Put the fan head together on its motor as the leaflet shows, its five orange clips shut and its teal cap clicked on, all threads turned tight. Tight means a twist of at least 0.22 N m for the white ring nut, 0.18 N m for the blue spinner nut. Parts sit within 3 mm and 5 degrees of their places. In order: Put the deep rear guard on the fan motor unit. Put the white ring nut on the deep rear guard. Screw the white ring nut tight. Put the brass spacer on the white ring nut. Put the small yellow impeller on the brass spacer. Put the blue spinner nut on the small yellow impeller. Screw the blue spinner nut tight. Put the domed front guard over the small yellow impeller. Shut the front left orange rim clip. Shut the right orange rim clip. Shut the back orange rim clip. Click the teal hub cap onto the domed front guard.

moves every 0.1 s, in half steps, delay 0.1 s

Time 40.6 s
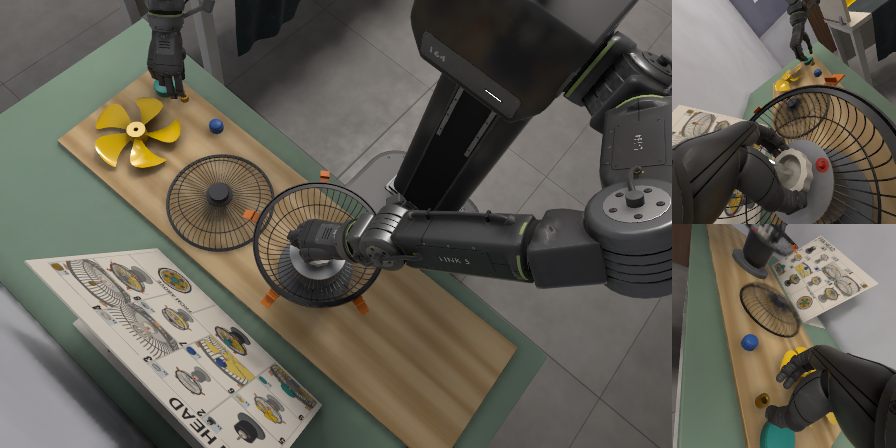C566 R443721417500600500498500400030t513518604i520561605m505561605r491534556l482533550e485638485 L514703325500600499593499463049t512493605i519431605m505430605r492465548l482466544e590612298

L505498497501598502500
L503498498503618501500e489622491
L504498499503632501500
L504498499504640502500e421566533
L504498499506624501500t498481497r499499500
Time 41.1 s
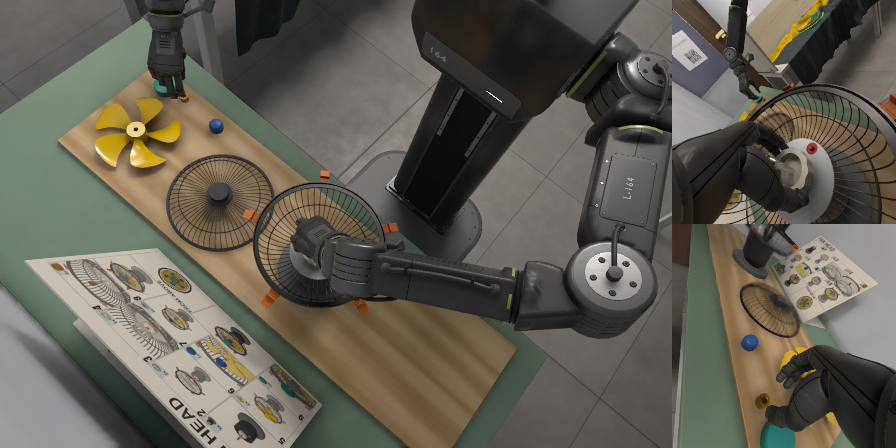C566 R443721417500600500498500400030t513518604i520561605m505561605r491534556l482533550e485638485 L514703325501600499538498408049t515491605i520430605m505430605r492465547l482465543e591640292

L503496501504586502500
hold
L504496502500518500500
hold
hold
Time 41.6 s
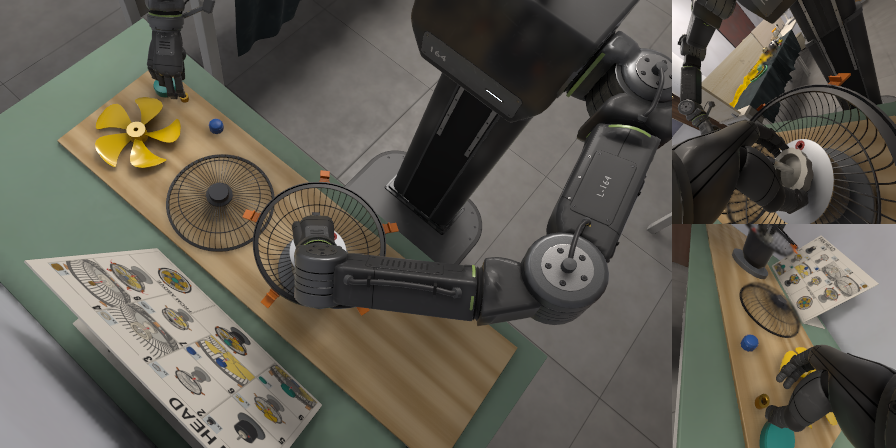C566 R443721417500600500498500400030t513518604i520561605m505561605r491534556l482533550e485638485 L514703325500600500502501400049t514491604i520430605m505430605r491464547l482465543e584643296

L503498501
Lt499490499i500505500m500506499
L503498501500498500500t500499500i500501500m500501500
Lt500501500i500499500m500499500
L504498499500496500500t500501500i500498500m500498500
Lt500501500i500497500m500498500
L504498499500496500500t500502500i500497500m500497500
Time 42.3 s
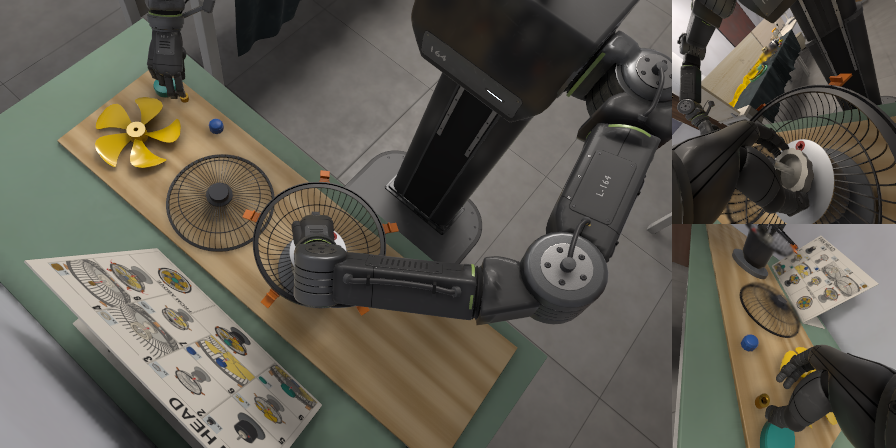C566 R443721417500600500498500400030t513518604i520561605m505561605r491534556l482533550e485638485 L514703325500600500503500400053t513494604i520428605m505428605r491464547l482465543e584643296

L503498501500478500500t500505500i500495500m500495500r500500501l500500501
L503498501500438500500i500497500m500496500r500502505l500502504
L502500499500400500500t499503500m500498500r500501504l500501503e567472466
L504498499500372500500r500502506l501501505
L504498499501368502500t499500500
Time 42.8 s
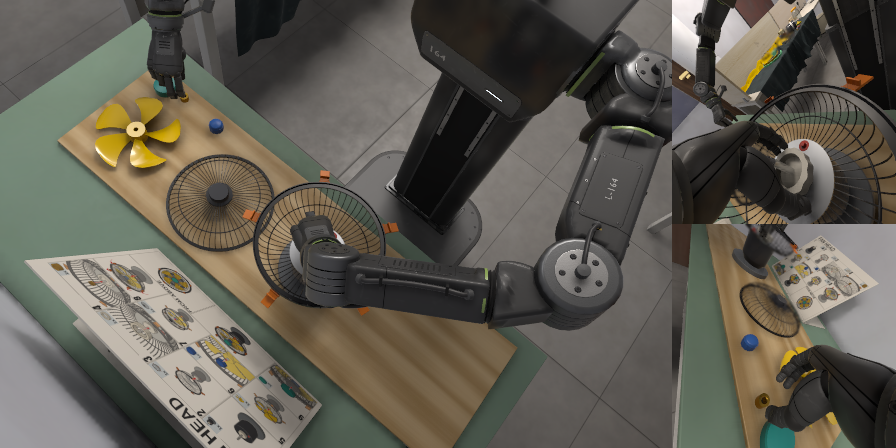C566 R443721417500600500498500400030t513518604i520561605m505561605r491534556l482533550e485638485 L514703325501600499528499404062t513498604i520424605m505423605r491465550l481467546e589641293

L504496502502380503500r500501504l501501503e534408493
L503496505503396505500l500500501
L501496504502410503500l500500501
L505496504502424503500l500500501e449362560
L508496504503436501500
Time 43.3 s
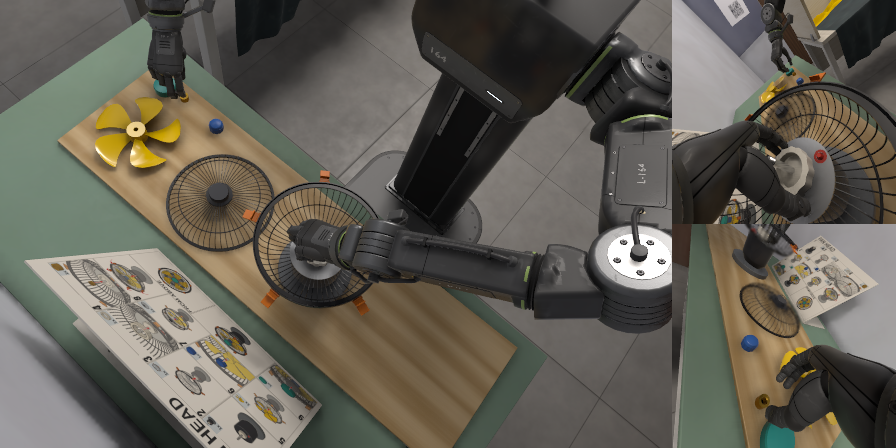C566 R443721417500600500498500400030t513518604i520561605m505561605r491534556l482533550e485638485 L514704324500600498588499452062t512498604i520424605m505423605r491466555l482467549e595623293

L509496503503444501500e501488504
L507498500503446501500
L502498496501446502500
L501498497499430503500
L500498500498404501500e488560489
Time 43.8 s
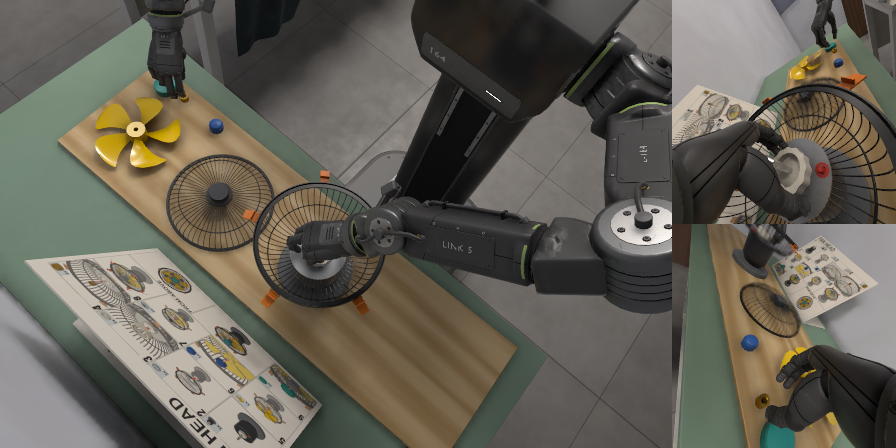C566 R443721417500600500498500400030t513518604i520561605m505561605r491534556l482533550e485638485 L514704325501600500599499489062t512498604i520424605m505423605r491466555l482467550e593617295

L500496500498378501500e462550504
L500496500499364503500e432530525
L503498501499358503500e403494552
L503498501498356501500e385466577
L503498501497356499500e376440602
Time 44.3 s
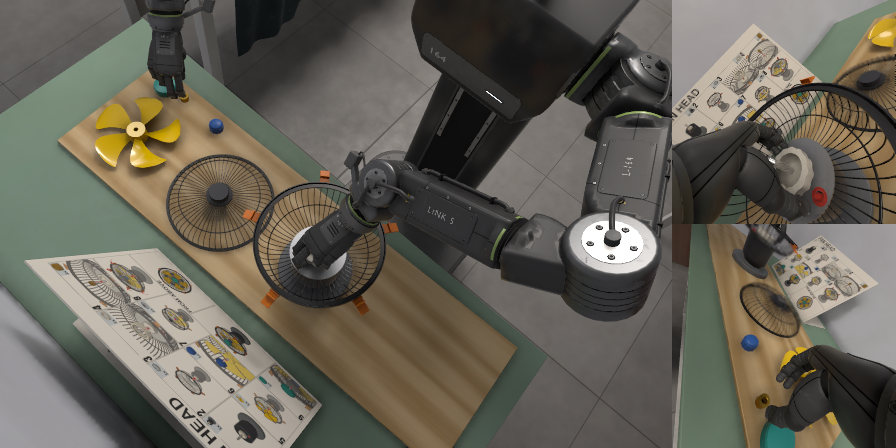C566 R443721417500600500498500400030t513518604i520561605m505561605r491534556l482533550e485638485 L514703325501600501580499560062t512498604i520424605m505423605r491466555l482467550e586625296

L503496501496356498500t500499500i500501500e383442612
L503496501494382499500t500495500i500506500m500505500
hold
Lt500495500i500506500m500505500e474494530
Lt500495500i500505500m500505500
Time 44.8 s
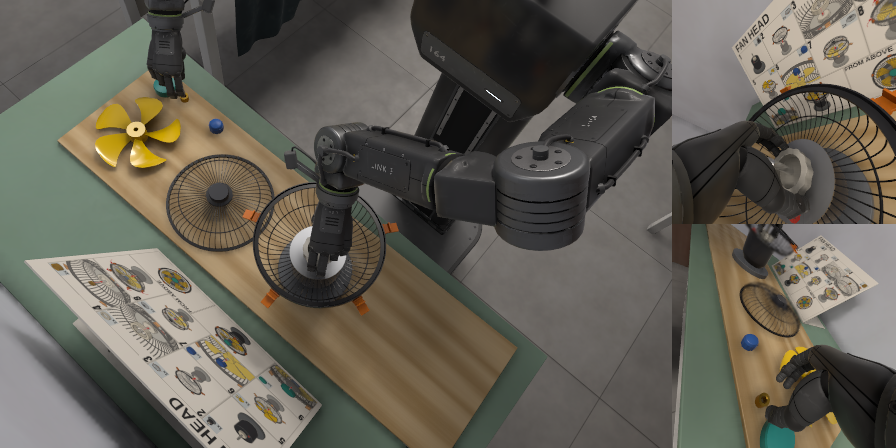C566 R442721417500600500498500400030t513518604i520561605m505561605r491534556l482533550e485638485 L514703325500600500507500600055t513495604i520428605m505427605r491466555l482467550e567617312

L504498499500500500500t501500500i499500500m500505500
Li500499500m500505500
L503498501500530500500t500494500i499503500m500502500e509482499
L503498501500570500500t500486499i500507500m500505499r500500498l500500498e527470486
L504500502500608500500t500479498i499511499m500508498l501500498e554484455
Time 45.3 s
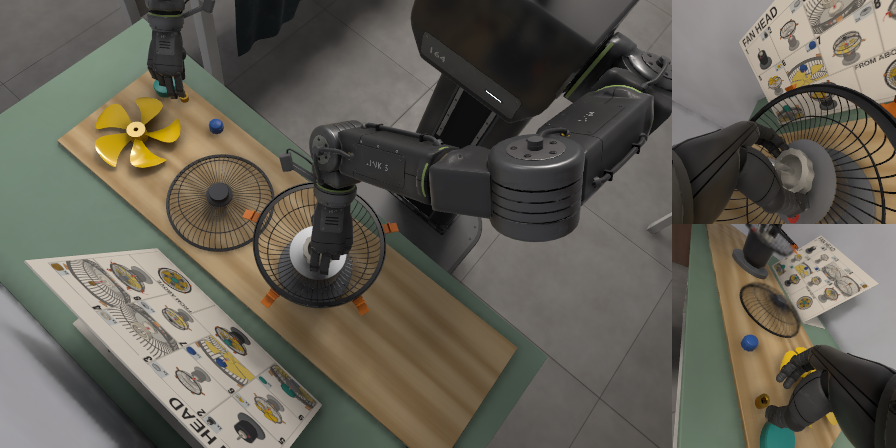C566 R443721417500600500498500400030t513518604i520561605m505561605r491534556l482533550e485638485 L514703324500600500506500600052t513495604i520429605m505430606r491466555l482467550e567616313

L506500501500630500500r500500497e585516419
L504498499500640500500t501480498i499510499m500509498l501499498
L504498499501644502500m500510498r500500498
L506498501501644502500m500509498r500500498l500500498e598516435
L506498501501644502500r500500498l500500498e591520445
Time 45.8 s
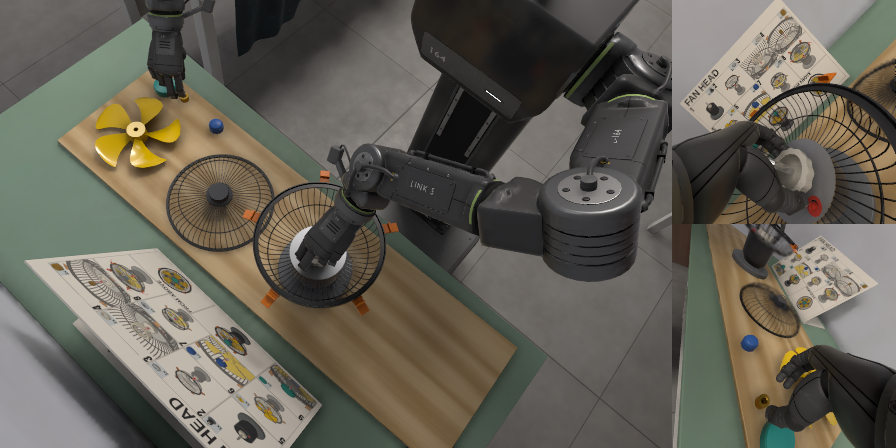C566 R443721417500600500498500400030t513518604i520561605m505561605r491534556l482533550e485638485 L514703324501600500576500565049t513493605i520431605m505431605r491466552l482466547e581615302

L506498501501626502500e568520461
L504498499501596504500t500481497i499511499r500500498l500499498
L503498501501568504500
L504498502502550503500i499512499m501510498r500499498l500499498
L504498502501542502500
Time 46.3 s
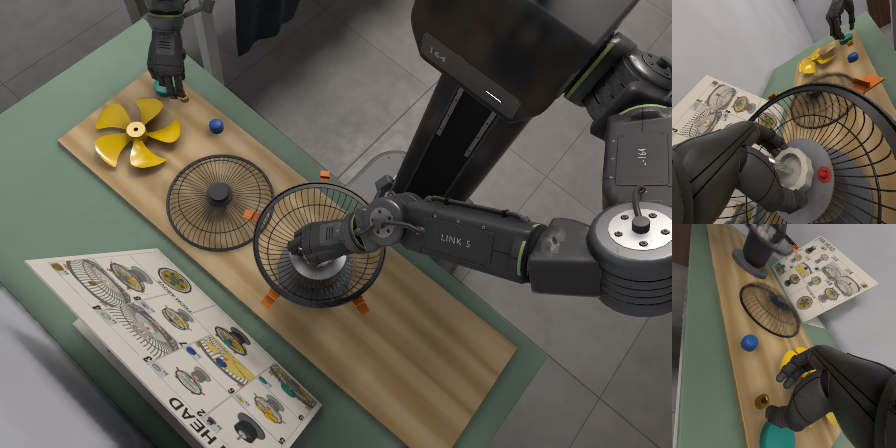C566 R443721417500600500498500400030t513518604i520561605m505561605r491534556l482533550e485638485 L514704325501600500600499493049t513491604i520430605m505430605r492467550l482466544e593617295

L504498502502540499500e464448539
L501498502499538503500
L500498500499544503500t502482498m500511498r500499499
L502498499499562503500
L503498498500584500500
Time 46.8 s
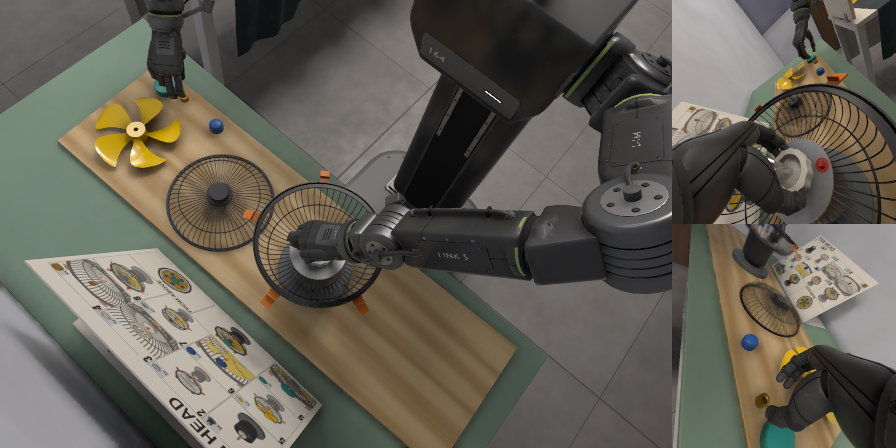C566 R443721417500600500498500400030t513518604i520561605m505561605r491534556l482533550e485638485 L514704325500600499594500466049t511493604i520431605m505431605r492465548l482465543e590612298

L505498497502606499500
L505498497503624501500e484624494
L506498498504636502500
L504498499504642502500e420564536
L504498499504618502500
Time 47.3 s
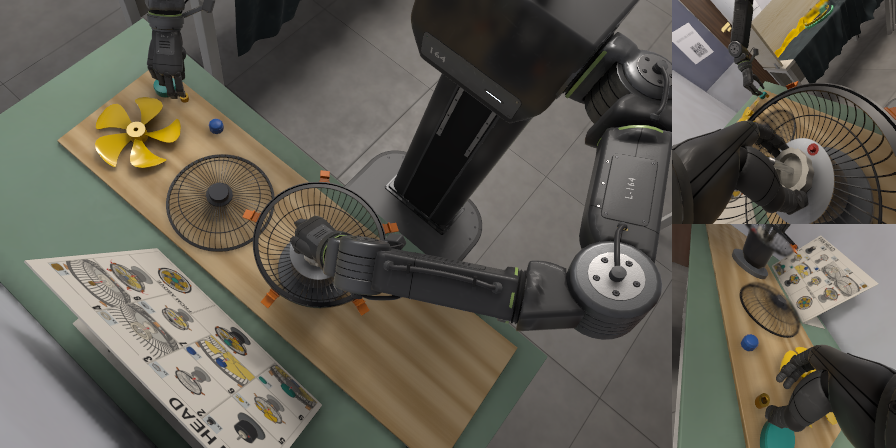C566 R443721417500600500498500400030t513518604i520561605m505561605r491534556l482533550e485638485 L514704325501600499552498415049t513492605i520430605m505431605r492465548l482465543e593638291

L504498499503578501500
hold
hold
hold
hold
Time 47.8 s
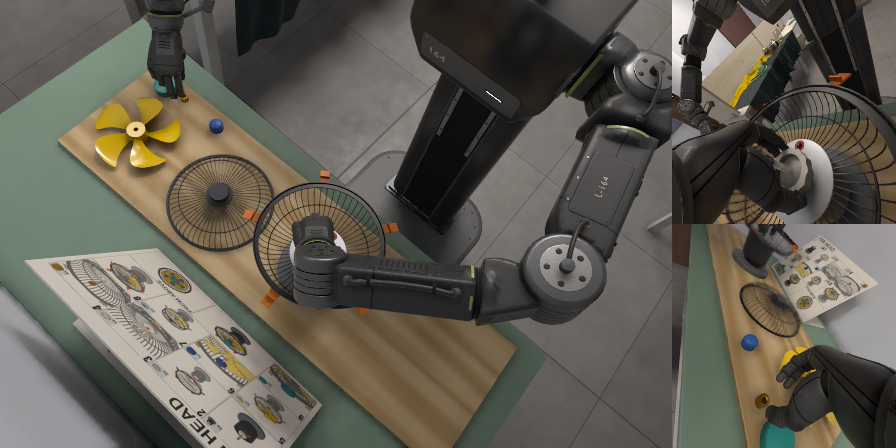C566 R443721417500600500498500400030t513518604i520561605m505561605r491534556l482533550e485638485 L514704325500600501502501400049t512492604i520430605m505430605r492465548l482465543e584644296

Lt501482498i499511499m500509498r500499499
L503498501498498501500t501491500i500505500m500505500
Lt500501500i500499500m500500501r500501500
L503498501500496500500m500499500r500501501
L503498501500496500500t500501500i500498500m500498500
L503498501500496500500t500502500i500498500m500498499
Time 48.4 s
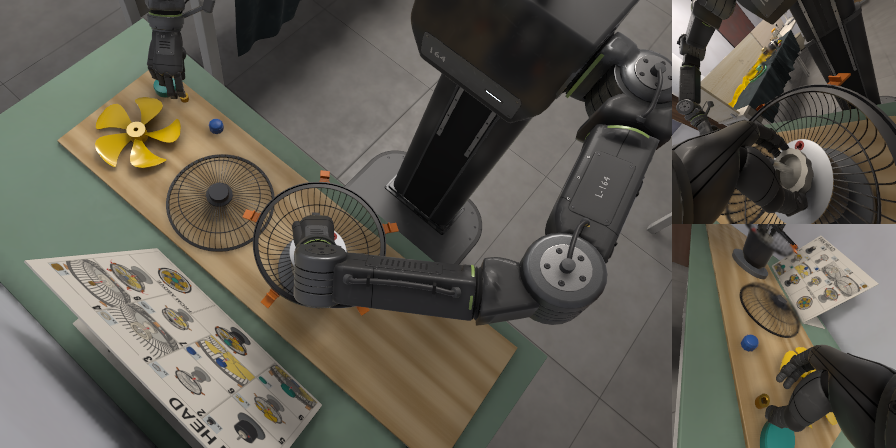C566 R443721417500600500498500400030t513518604i520561605m505561605r491534556l482533550e485638485 L514704325500600500502500400052t512494605i520429605m505429606r492465547l482465543e584643296

L503498501500490500500t500503500i500497500m500497500
L503498501500454500500t501505500i500496500m500496500r500500502l501501502e532490483
L504500499500414500500t501503500r500500503l500501504
L503498498500380500500r500501503l500502504e579458463
Re499504498 L504498499501368502500r500501505l500501502
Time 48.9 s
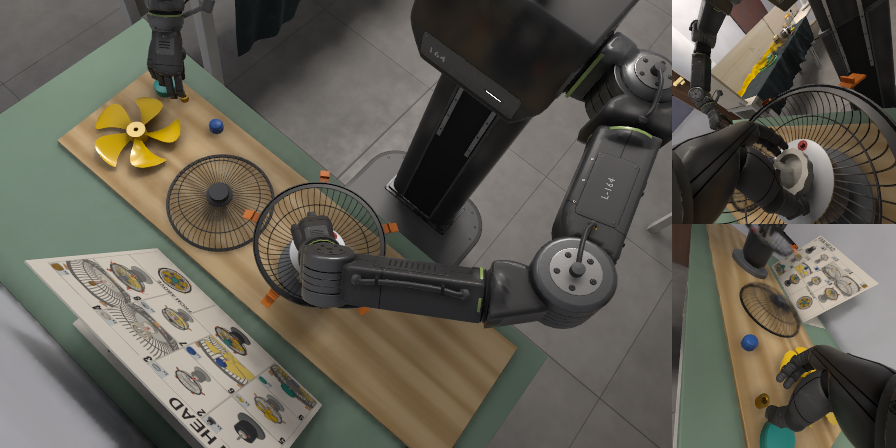C566 R443721417500600500498500400030t513518604i520561605m505561605r491534556l482533550e485638485 L514704325501600500521499402061t512498605i520424605m505424606r492465549l482466545e588642294

L504496502502376503500m501499500l500500501e550414485
L503496505502392503500r500500504l501500501
L502496506502404503500r500500502
L504496502502418503500l500500501e453362552
L507496503504430502500l500500501
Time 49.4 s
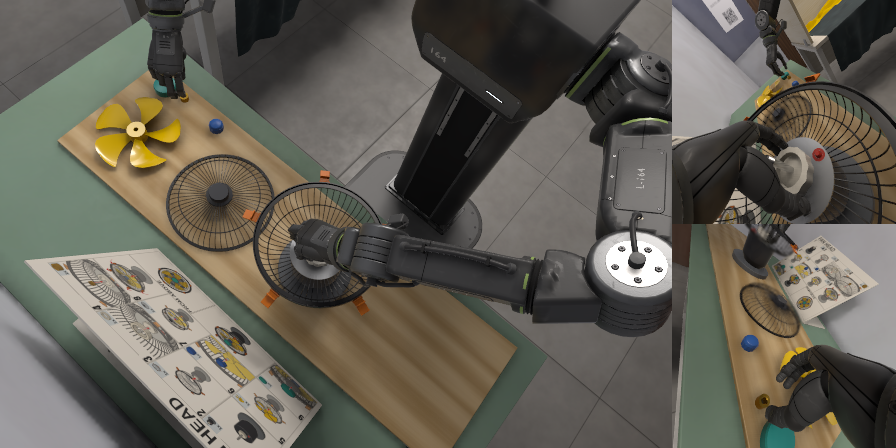C566 R443721417500600500498500400030t513518604i520561605m505561605r491534556l482533550e485638485 L514704324501600499585499447062t512498605i520424605m506423606r492466555l482467548e595626292

L509496503503440501500l500500502
L507498503503444501500
L503498498501444502500
L501498497499430503500
L501498497498406501500e492560488
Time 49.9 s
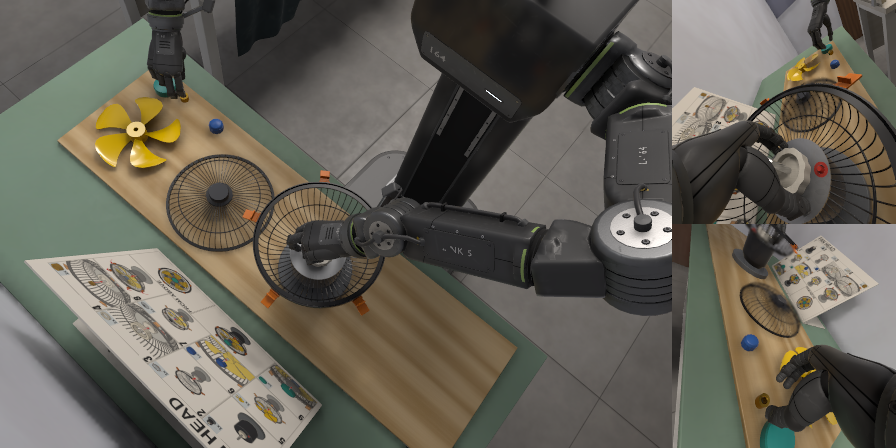C566 R443721417500600500498500400030t513518604i520561605m505561605r491534556l482533550e485638485 L514704325501600500599499487062t512498605i520424605m506423606r492466555l482467550e594618294

L500498500498382501500e466548504
L500496500499366503500e434528524
L501496502499360503500e406502547
L501496502498356501500e384462575
L503498501497356499500e373436602
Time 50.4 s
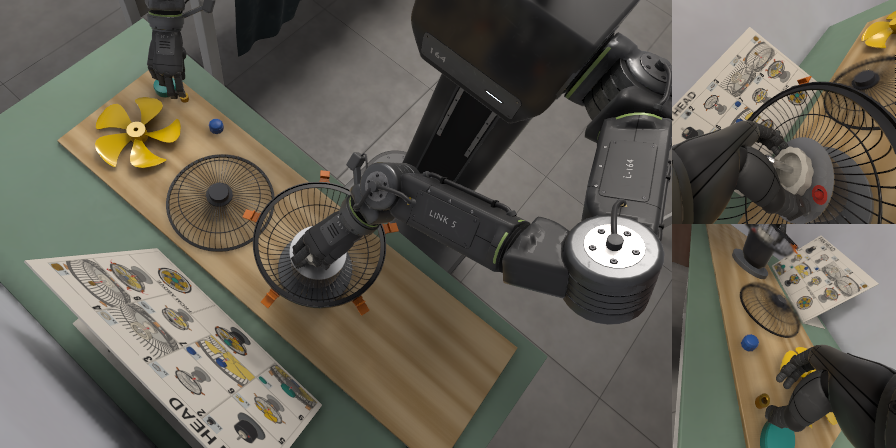C566 R443721417500600500498500400030t513518604i520561605m505561605r491534556l482533550e485638485 L514704325501600501582499557062t512498605i520424605m506423606r492466555l482467550e587626295

L503498501496356498500e376428619
L504496499494376499500t500495500i500505500m500505500
L504496499494416499500
Li500505500
L504498499t500496500i500505500m500505500
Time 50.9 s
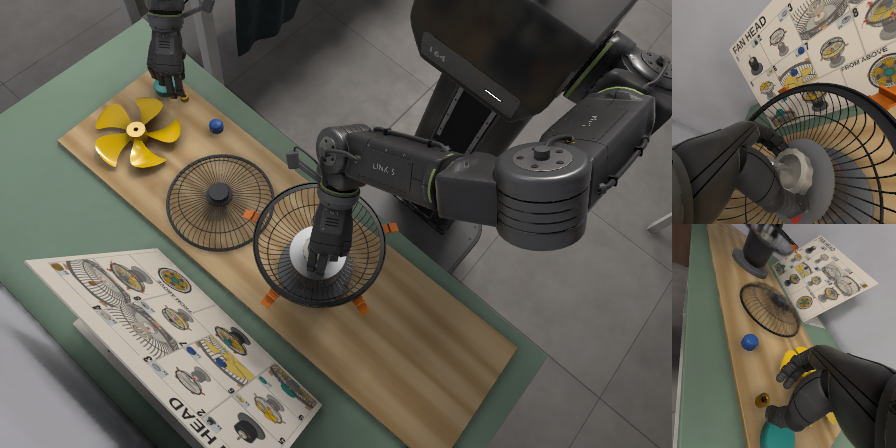C566 R442721417500600500498500400030t513518604i520561605m505561605r491534556l482533550e485638485 L514704325500600500509500600056t513495605i520427605m506426606r492466555l482467550e568617312

L504498499500498500500t500501500i500505500m500505500
Li500501500m500505500
L501498502500522500500t500497500i500501500m500501499e505482504
L501500502500562500500t501489500i499504500m500503499r500500499l500500499e522468492
L504500502500602500500t501482498i499508499m500506498r500500497l500500498e548476464
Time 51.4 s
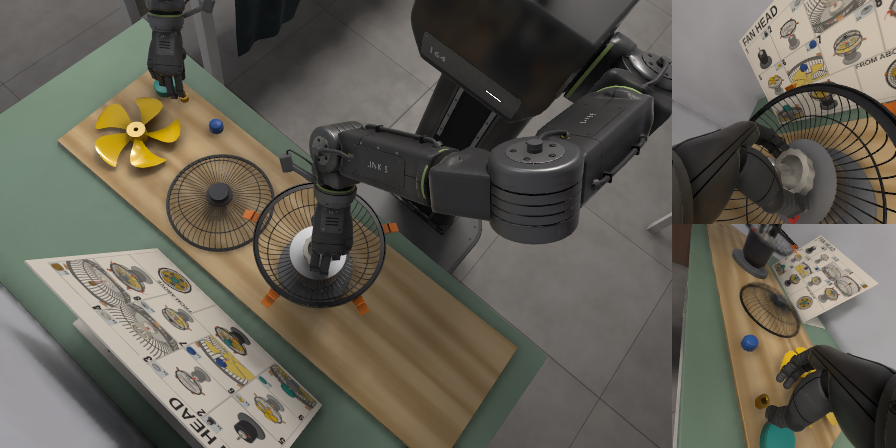C566 R443721417500600500498500400030t513518604i520561605m505561605r491534556l482533550e485638485 L514704324500600500505500600052t512495605i520430605m506431606r492466555l482467550e567616313

L504500502502628499500t501480498i499510499m500509498l501500498e582512422
L506500501500638500500m500510498l501500498e601530406
L504498499501642502500i499511499r500500498l501499498
L506498501501644502500r500500498
L506498501501644502500t500481498r500500498l500500498e590514448
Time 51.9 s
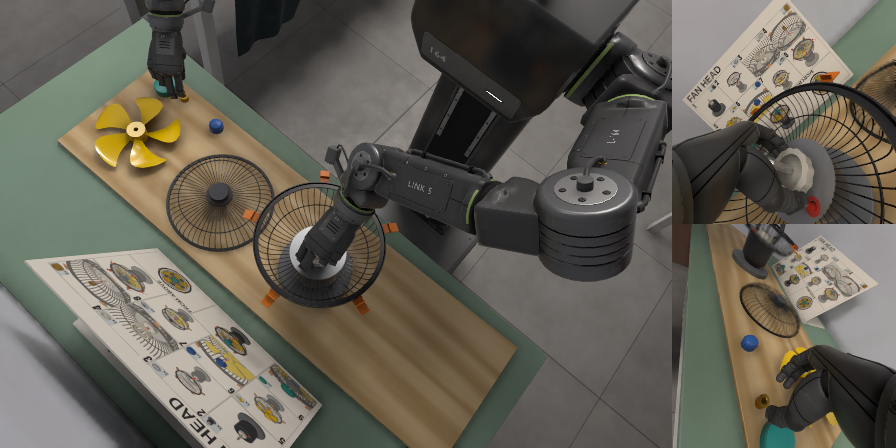C566 R443721417500600500498500400030t513518604i520561605m505561605r491534556l482533550e485638485 L514704324501600500573499568049t513492605i520430605m505431605r492466552l483467547e580616302

L506498501501632502500e570516461
L506498501501602504500r500500498l500500498
L506498501501574504500
L504498502502554503500
L504498502503546501500m500511498r500499498l500499499e469448533
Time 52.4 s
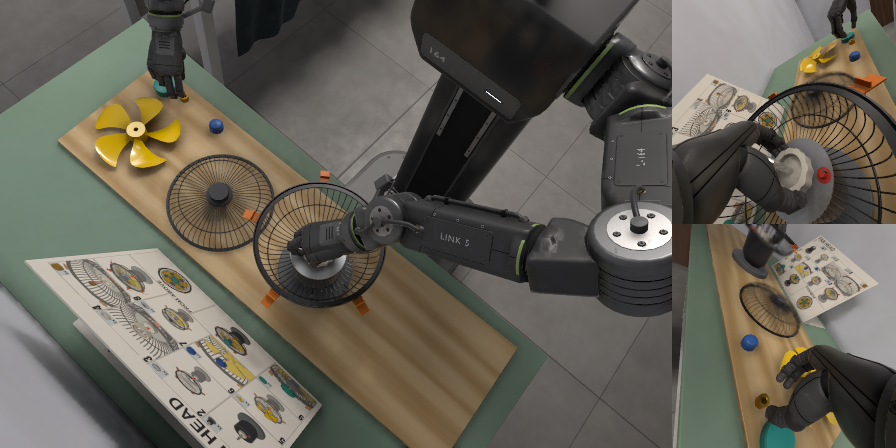C566 R443721417500600500498500400030t513518604i520561605m505561605r491534556l482533550e485638485 L514704325500600499600499494049t512492605i520430605m505430605r492466549l482467544e593617295

L504498499503542501500e468452534
L502498499499540503500
L500498500499550503500e535584459
L502498499498568501500t503482498r499499499l500499499e558652436
L505498497502588499500
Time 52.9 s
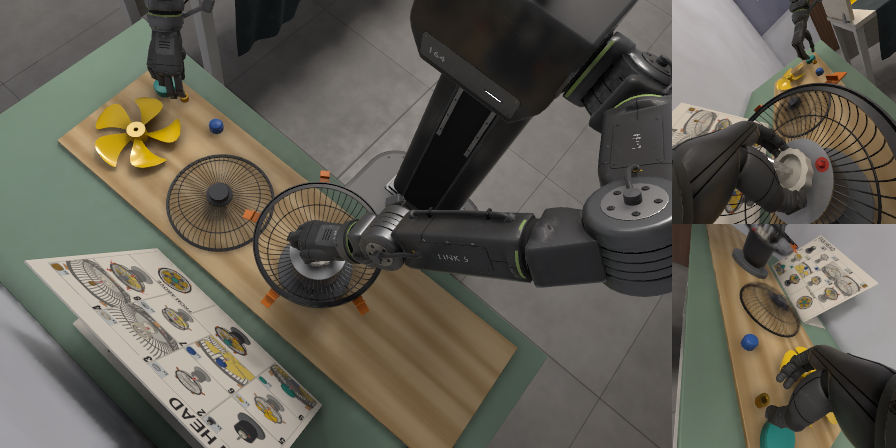C566 R443721417500600500498500400030t513518604i520561605m505561605r491534556l482533550e485638485 L514704325500600499593500465049t512493605i520431605m505431605r492466548l482466543e591613297

L507498495503610501500
L506498498503626501500e475614503
Re499502498 L507498500504638502500t499481497r500499500
L504498499504640502500e413556540
L504498499504610502500
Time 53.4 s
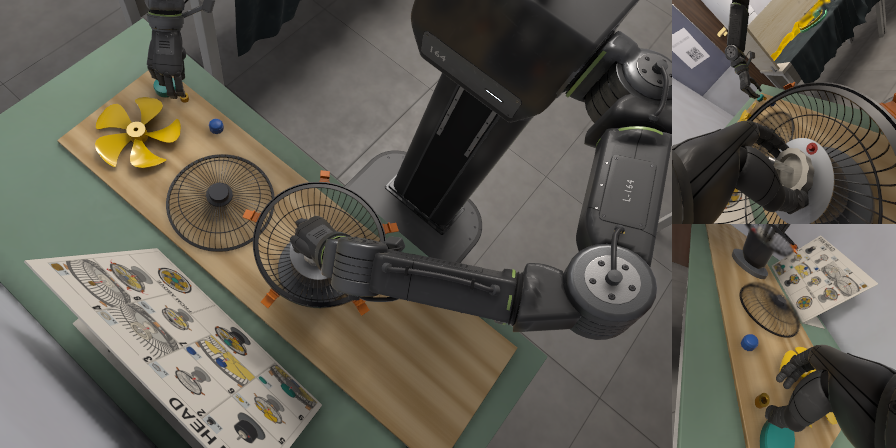C566 R443721417500600500498500400030t513518604i520561605m505561605r491534556l482533550e485638485 L514704325501600499548498412049t514492605i520430605m505431605r491465547l482465543e593640291

L504498499503568501500
hold
hold
hold
hold
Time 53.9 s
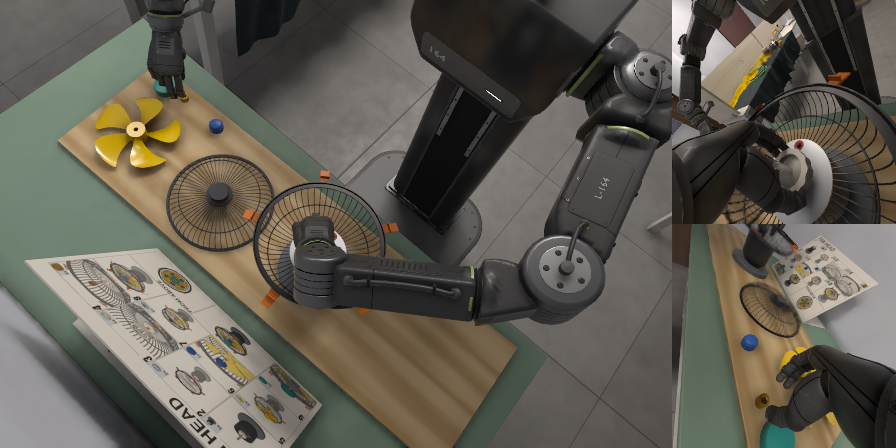C566 R443721417500600500498500400030t513518604i520561605m505561605r491534556l482533550e485638485 L514704325500600501502501400049t511492604i520430605m505430605r491464547l482465543e584645296

Lt501485499i500510500m500509499
L503496501498498501500t500494500i500504500m500504500
L503496501498496501500t500501500i500499500m500499500
Lt500501500
L502498499500496500500t500501500i500498500m500498500
L503498501500488500500t500502500i500498500m500498500
